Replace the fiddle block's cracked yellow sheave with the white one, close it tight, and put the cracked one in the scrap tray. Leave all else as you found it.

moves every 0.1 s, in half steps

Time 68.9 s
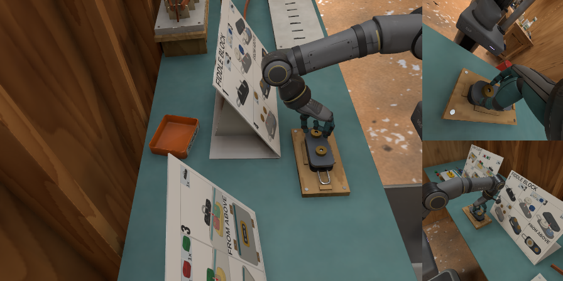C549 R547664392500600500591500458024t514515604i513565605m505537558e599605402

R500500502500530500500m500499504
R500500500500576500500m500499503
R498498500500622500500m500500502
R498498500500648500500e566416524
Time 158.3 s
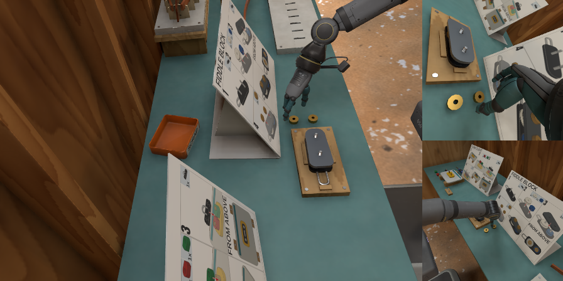C549 R538664415500600500422500438045t513500605i513579606m505537562e629588433

R528448390500568500500
R535480363500570500500
R536496359500570500500
R532504376500570500500
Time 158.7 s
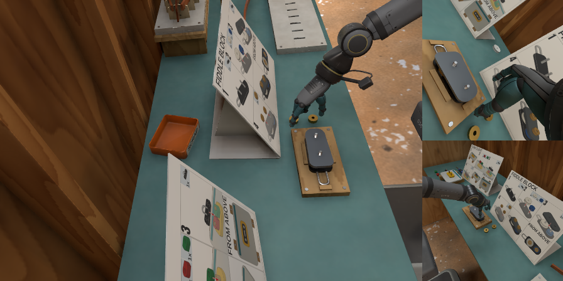C549 R543658397501600501404501470049t513497604i513581606m505537562e637576412

R528510398498568500500
R518518432499552502500
R509528461499532502500
R502526485
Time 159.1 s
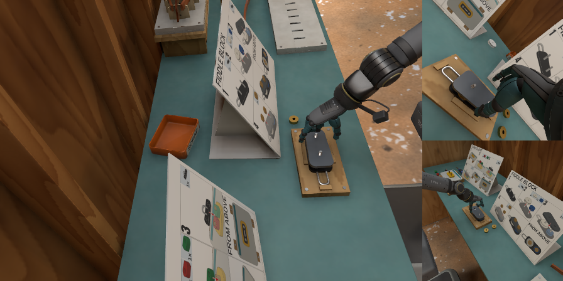C549 R547660384501600500400501499049t513497604i513581606m505537562e639575402

R499520496
hold
hold
hold
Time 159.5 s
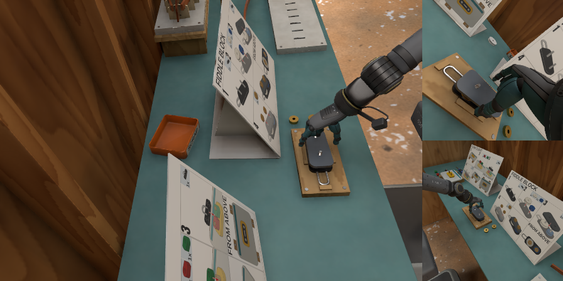C549 R547663383500600500400500503049t513497604i513581606m505537562e638575401

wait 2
R502514501
R504528501t500504500i500498500
R504530501t500506500i500496500
Ri500496500
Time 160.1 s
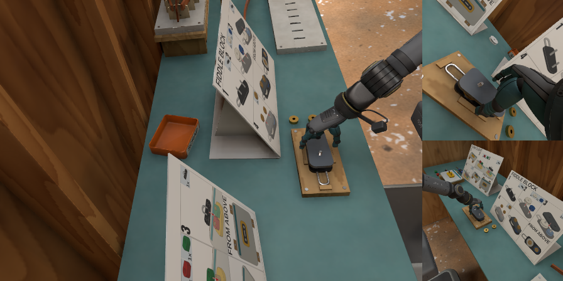C549 R547666383500600500400500503045t513500604i513579606m505537562e636576401

Rt500505500i500496500
Rt500505500i500496500
Rt500505500i500496500
Rt500504500i500496500
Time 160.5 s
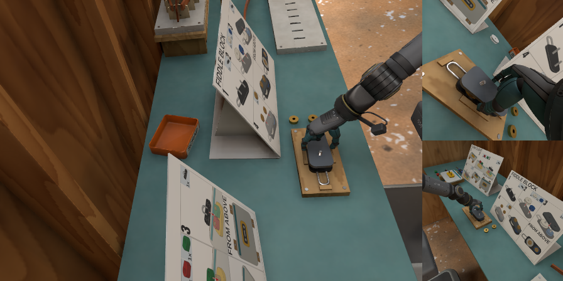C549 R547667383500600500400500502038t513505604i513575606m505537562e636576401

Rt500504500i500496500
Ri500496500
Rt500499500i500501500
Rt500508500i500492500m500500499
Rt501518498i501483498m500500497
R499498502t501525496i502475496
R499490502m500500497
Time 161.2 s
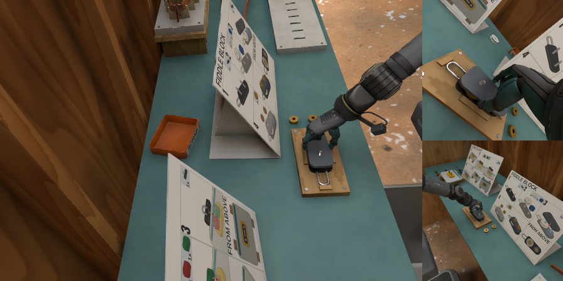C549 R547667383500600500400500502031t513510605i513570605m505537560e636576401

R499482502t501526495i502474495m500500497
R500474500
R500472500m500500497
R500468500i503475495
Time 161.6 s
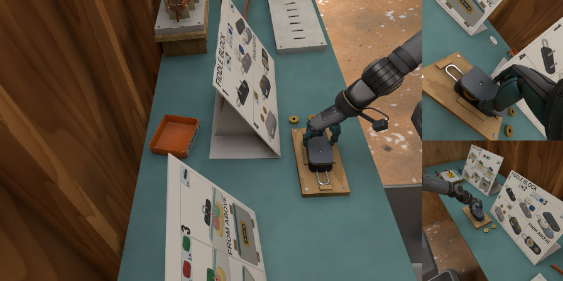C549 R547664383500600500400500503031t513510605i511569605m505537556e638575401

R499468502
R498474500m500500498
hold
hold
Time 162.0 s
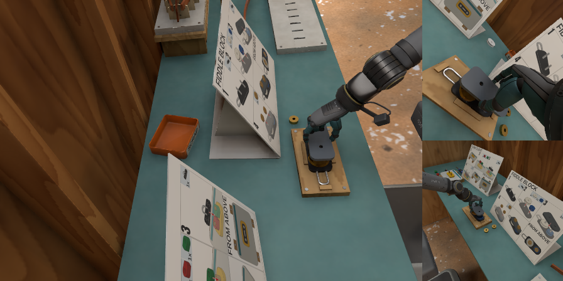C549 R547660383500600500400500503031t513510605i512569605m505537554e640575401

R500498500m500501498
hold
hold
R500494516
R501490535
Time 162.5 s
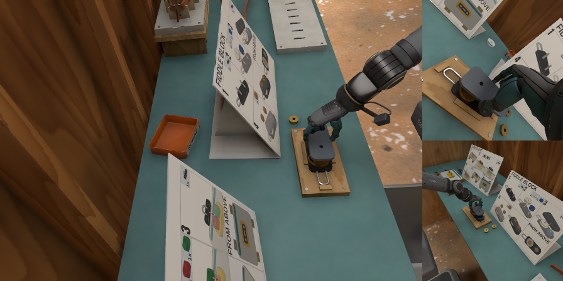C549 R547660383500600500400500502031t513510605i512569605m505538553e640575401

R504490573
R506494606
R508498636
R510500654
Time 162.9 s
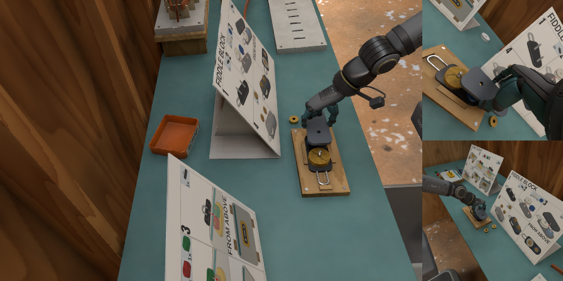C549 R548659396500600500400500502031t513510605i512569605m505538553e643574403

R511500664
R511500666
R511500666
R510504661
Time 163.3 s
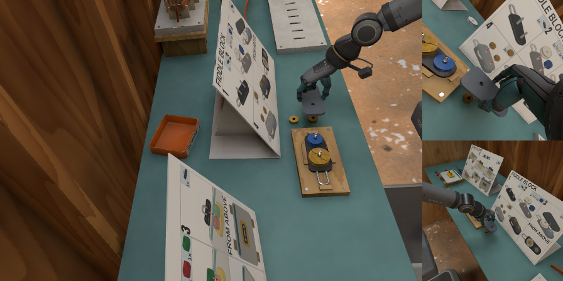C549 R550659422500600500400500503031t513510605i512569605m505538553e642574408

R509528640
R507556610
R505580569
R503588534
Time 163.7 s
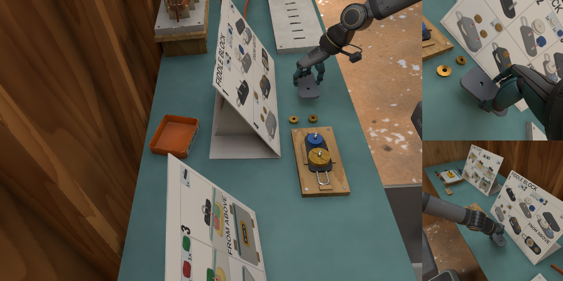C549 R551666441500600500400500502031t513510605i512569605m505538553e638577418

R501576512
R500558502t500520497i502481497
R500534500t500507500i501493500
Rt500499500i500501500
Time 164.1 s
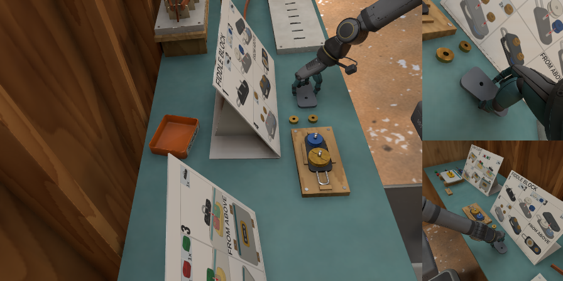C549 R551676443500600500400500502032t512510605i512570605m505538553e635581424

Ri500501500
Rt501499500i500502500
Rt500498500i500502500
Rt500494500i500506500m500500501
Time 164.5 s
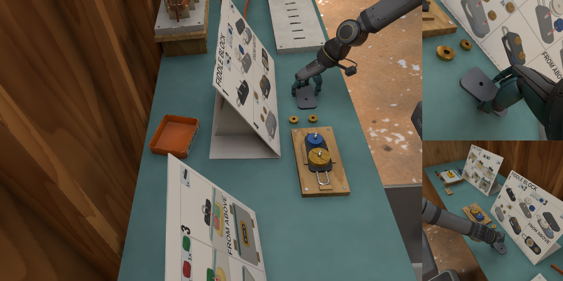C549 R551677443500600500400500502035t512507605i512572605m505538553e635581424

Rt500488499i500512499m500499505
Ri501514499m500498506
Rt501494500i501506500m500499506
Rt500499500i500499500m500500505
